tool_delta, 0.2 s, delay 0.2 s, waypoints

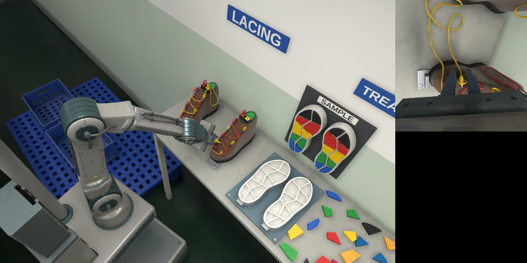R 62 949 687, 46 80 39, 40 -58 71, 20. Camera 1034, 0 79 61, 100 0 0

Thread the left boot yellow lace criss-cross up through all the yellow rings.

R500501498500500500500
